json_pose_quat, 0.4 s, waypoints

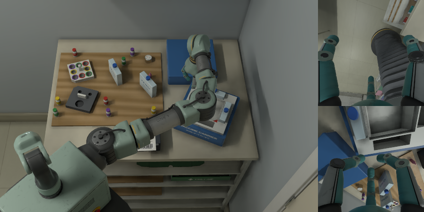R 87 -770 980, -2 -2 -100, 36 93 -2, 31, tips 0 -24 146, 20 11 147, -20 11 146. L 449 56 1085, 0 0 -100, 0 -100 0, 142, tips 0 82 147, 71 -41 147, -71 -41 147. Base. Camera -449 110 2362, 34 -42 -84, -74 -67 4
{"right": {"position": [0.087, -0.770, 0.980], "rotation": [0.006, -0.182, -0.983, 0.009], "gripper": 0.031, "thumb": [0.000, -0.024, 0.146], "index": [0.020, 0.011, 0.147], "middle": [-0.020, 0.011, 0.146]}, "left": {"position": [0.449, 0.056, 1.085], "rotation": [0.001, -1.000, 0.000, 0.001], "gripper": 0.142, "thumb": [0.000, 0.082, 0.147], "index": [0.071, -0.041, 0.147], "middle": [-0.071, -0.041, 0.147]}, "base": [0.000, 0.000, 0.000]}

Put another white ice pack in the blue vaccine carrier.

{"right": {"position": [0.235, -0.688, 0.975], "rotation": [-0.001, -0.160, -0.987, 0.003], "thumb": [0.000, -0.023, 0.146], "index": [0.021, 0.011, 0.147]}, "left": {"rotation": [0.000, -1.000, 0.000, 0.000]}}
